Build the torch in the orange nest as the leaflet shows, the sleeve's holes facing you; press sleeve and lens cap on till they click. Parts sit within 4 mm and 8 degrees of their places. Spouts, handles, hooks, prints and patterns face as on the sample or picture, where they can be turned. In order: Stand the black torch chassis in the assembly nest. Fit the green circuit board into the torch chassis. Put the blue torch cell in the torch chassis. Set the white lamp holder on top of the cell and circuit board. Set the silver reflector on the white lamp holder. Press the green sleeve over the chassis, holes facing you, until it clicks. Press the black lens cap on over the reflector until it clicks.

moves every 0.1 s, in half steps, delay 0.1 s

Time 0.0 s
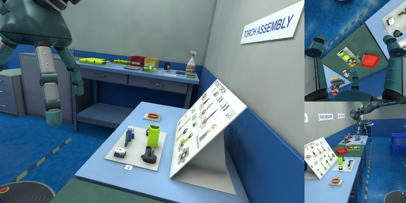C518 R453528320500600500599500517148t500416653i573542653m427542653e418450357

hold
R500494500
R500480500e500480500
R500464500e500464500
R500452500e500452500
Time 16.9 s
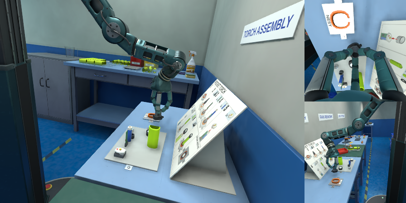C518 R515570433503600501569499428015t500484653i514508652m487508652e462491421

R490504554500536504500
R490504554500536504500
R490504552500532502500
R492502546500528502500
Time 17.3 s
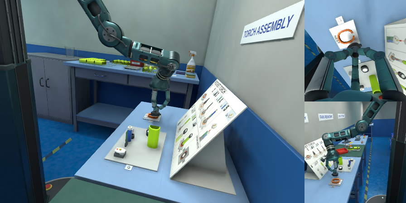C518 R512571445500600500547500412015t500484653i514508652m487508652e457495425

R494502536500522502500
R498502524500514502500
R500502510500508500500
R500502502
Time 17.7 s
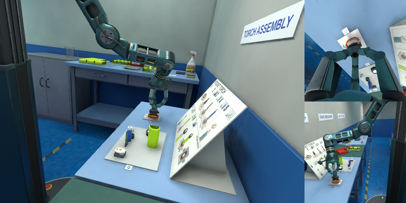C518 R511571453498600500531500405015t500484653i514508652m487508652e454496428

hold
hold
hold
R500504500
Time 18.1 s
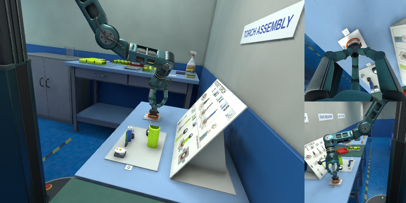C518 R511571453499600500530500405015t500484653i514508652m487508652e454497428

R502508500
R502510502
R500510502
R500510502502500502500
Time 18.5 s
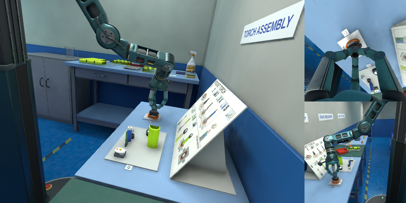C518 R511573454499600500530500405015t500484653i514508652m487508652e454496428

R500510500
R502508500
R500510500
R500510500
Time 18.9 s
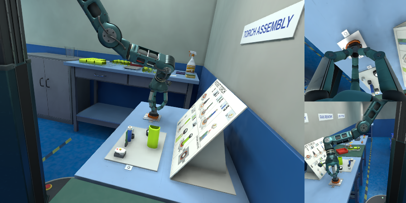C518 R511575454498600501530501405015t500484653i514508652m487508652e456495428

R500510500
R500510500
R500508500
R500504500
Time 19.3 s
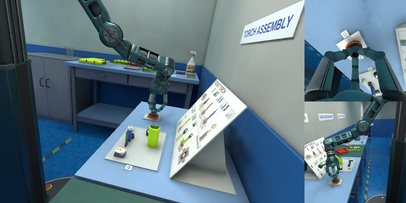C518 R511578454498600501530501405015t500484653i514508652m487508652e457494429

R500504500i487493493m513491492
Rm513491492
Rm513491492
R502500500m513491492
Rt500512494m513491492
Rm513491493
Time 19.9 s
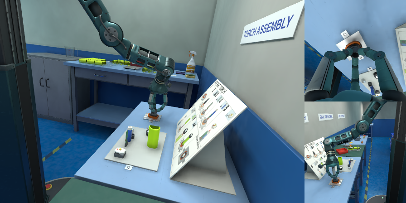C518 R511577454498600501530501405015t500484653i514508652m487508652e458494429

Rm513491492
R500500500m513491492
Rm513491492
Rm513491492
Rm513491492
Rt500511495i488493494m512491493
Rt500505498i494497497m506496497
Rt500499500i500500501m500500501
Ri501500500m499500500
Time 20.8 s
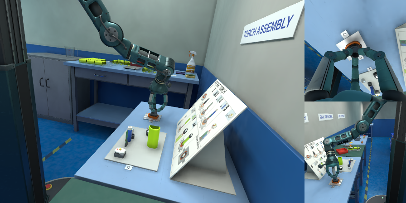C518 R511577454498600501530501405016t500484653i514508652m487508652e458494429

Rt500499500i501501500m499501500
Rt500498499i502501499m498501499
Rt500497499i503502499m497502499
Rt500496500i503502500
Ri502501500m497502500
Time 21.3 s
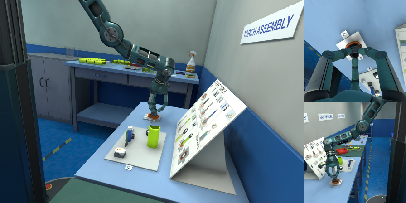C518 R511578454498600501530501405023t500480652i517510652m483510652e458494429

hold
hold
hold
R498486500
R498470496
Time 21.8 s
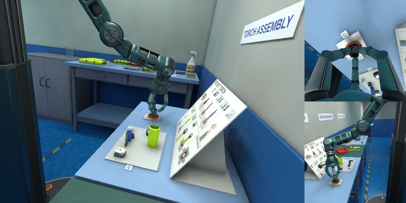C518 R511577454498600501530501405027t500478653i518511652m481511652e458494429

R492458482500510500500
R486452466498520500500
R480458446498528500500
R477466428500532500500
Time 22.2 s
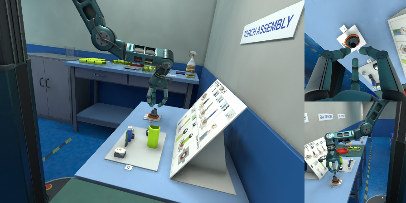C518 R509568449499600500521501402027t500478653i518511652m481511652e451498426

R473478418500536500500
R473488414498536500500
R471494410498536500500
R471498408498534500500
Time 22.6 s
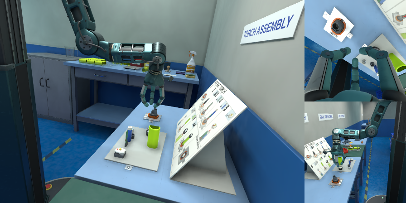C518 R504564431499600501495501400027t500478653i518511652m481511652e439504420

R471504406498534500500
R469508406498536500500
R467510406498536500500
R467512406498534500500
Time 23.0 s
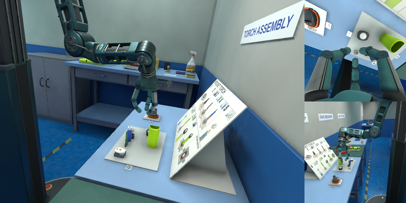C518 R497565411499600501469501405027t500478653i518511652m481511652e430506416

R467514406498534500500
R465516410498534500500
R465514422498532500500
R467512434498528500500
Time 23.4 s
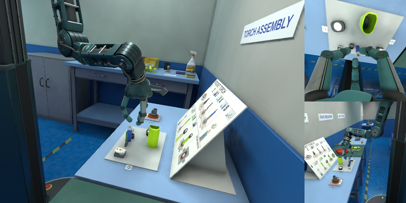C518 R489568391500600501446500416027t500478653i518511652m481511652e426507413

R476510454498520500500
R484508474498512500500
R492506488
R498502496500502500500
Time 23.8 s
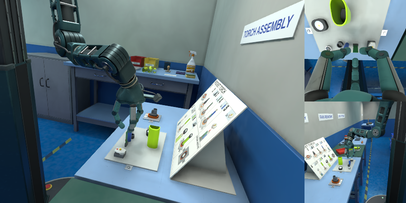C518 R485570382500600500435500424027t500478653i518511652m481511652e423507411

hold
hold
R500516502t500505500i497498501m504498500
R500530502
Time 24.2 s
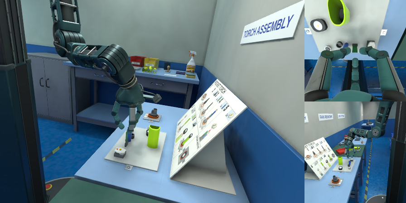C518 R485570382500600500435500424027t500478653i518511652m481511652e423507411

R500528502t500505500i496498500m504498500
R502520500t500503499i497498499m503498499
Rt500506498i492496497m507496497
Rt500502499i498499499m501499499
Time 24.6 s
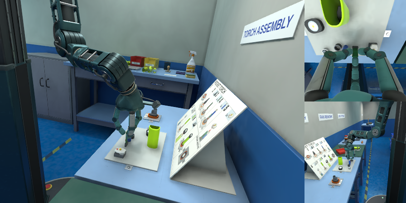C518 R485576382500600500435500424017t500484652i515508652m485508652e424507411

R500500500t500504499i495497498m504498498
Rt500497501i503501501m498501502
Rt500500501i500500501m499501502
Rt500502501i499499502m501499502
Rm503498501
Rt500505500i496498500m504497500
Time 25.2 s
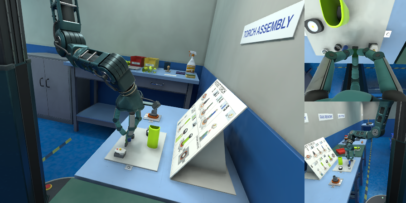C518 R485576382500600500435500424012t500486652i512507652m487507653e424507411

Rt500505500i495497500m505497500
Rt500505500i495497500m505497500
Rt500499500i497498500m501499499
Rt500503497i495497496m507496495
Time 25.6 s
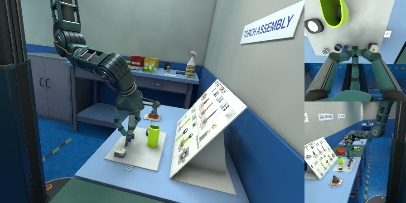C518 R485576382500600500435500424003t500491653i508505653m490506653e424507411

Rt500508495i490494493m512493492
Rt500511494i487492490m515491490
hold
hold
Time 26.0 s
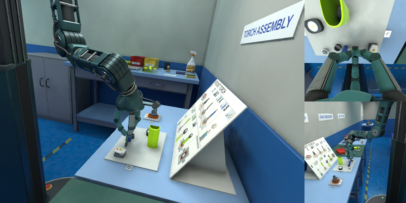C518 R485576382500600500435500424000t500492651i506504652m492505652e424507411

R500482500i488493492
R504466502
R520462512
R538466526
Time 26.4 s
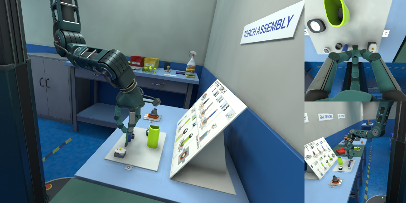C518 R485572382500600500435500424000t500492651i506504652m492505652e423507411

R548470552
R547476578498502502500
R539482598
R527486606
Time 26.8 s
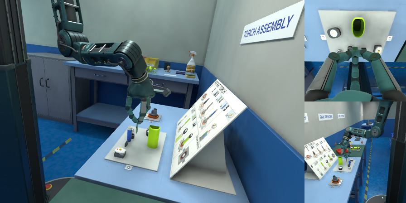C518 R494566393499600499434499425000t500492651i506504652m492505652e426507413

R519490610
R513492610
R513494610
R515496610500500500500
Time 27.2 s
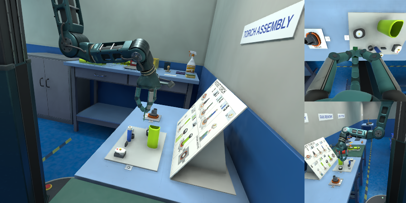C518 R499563416499600499434498425000t500492651i506504652m492505652e424508419

R515500610
R519500608
R523502600
R527504586500502500500
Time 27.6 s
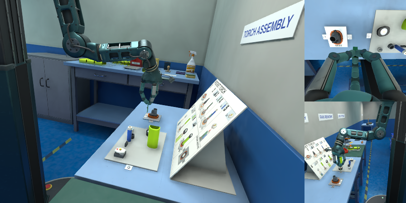C518 R502563440498600498434497425000t500492651i506504652m492505652e426507424

R527508560
R524508536502500500500
R512504516
hold
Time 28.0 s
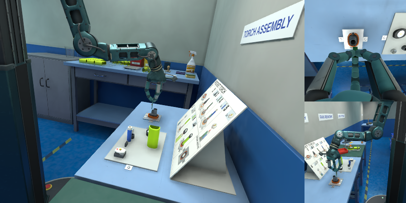C518 R508564454498600498433497425000t500492651i506504652m492505652e433506428

hold
R498500498500500500500
hold
R502504498504498500500
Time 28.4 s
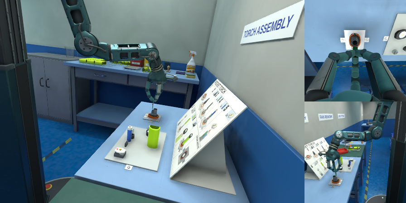C518 R508564454498600498434498425000t500492651i506504652m492505652e433505428

R502508498506496498500
R500510496506498498500
R498512498
R500512500
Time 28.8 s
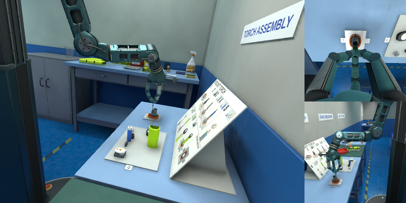C518 R508566454499600501435500424000t500492651i506504652m492505652e433506427

R500510502
R500510500
R500512500
R500514500
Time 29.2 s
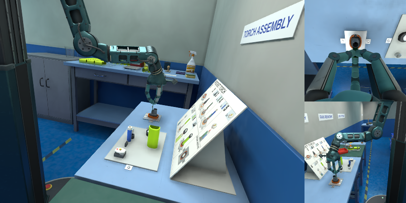C518 R508568454499600502435501424000t500493651i506504652m492505652e433506427

R500500500
hold
hold
hold
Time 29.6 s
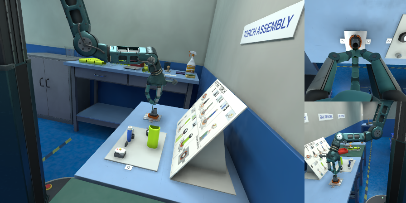C518 R508568454499600502435501424000t500493651i506504652m492505652e433506427

hold
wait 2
R500502500
R500506500
R500508500
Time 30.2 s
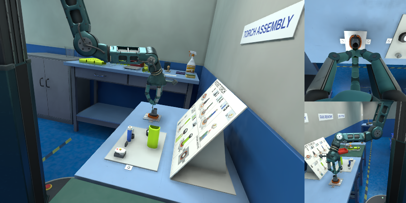C518 R508568454499600502435501424000t500493651i506504652m492505652e433506427

R500510500
R500514500
R498516500
hold
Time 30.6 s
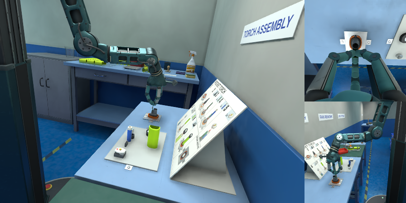C518 R509569454499600502435501424000t500493651i506503651m492505652e433505427

hold
hold
R498506498
hold
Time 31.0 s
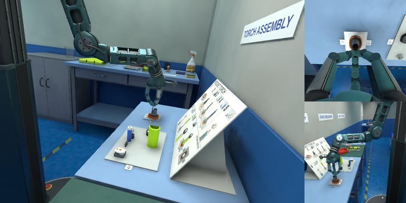C518 R509570454499600502435501424000t500493651i506503651m492505652e433505427

hold
hold
R496504500t500508496i490494493m512493493
R496502500t500501499i497498497m505497497
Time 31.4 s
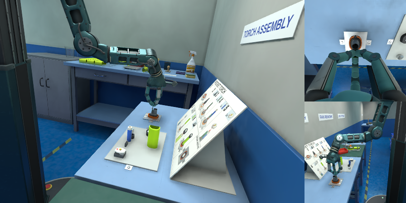C518 R508570454499600502435501424000t500493651i506504651m492505652e433505427

R498500500t500495501i504503500m498501500
Rt500492501i507504501m495503500
Rt500492501i507504501m495503500
hold
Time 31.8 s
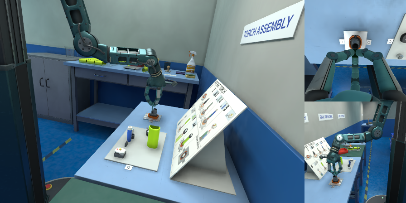C518 R508570454499600502435501424009t500487652i511506652m489506652e433506427

Rt500499500
Rm500500501
Ri499500500
Rm501500500
R500496500t500497500i502501500m497501499
R500484498t500495500i505503500m495503499
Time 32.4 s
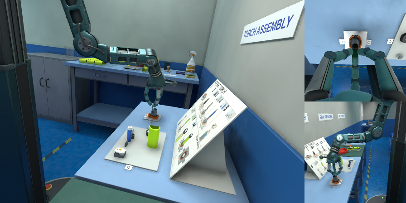C518 R508570454499600502435501424015t500484652i513508652m487508653e433506427

R500472496t500495500
R496472488500498500500
R492476476
R484484452500496500500
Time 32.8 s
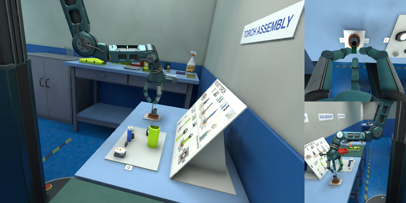C518 R508565452499600502435501424026t500479652i518510652m482511652e432506427

R477492430500492500500
R473498414500488500500
R471502414500488500500
R480502444
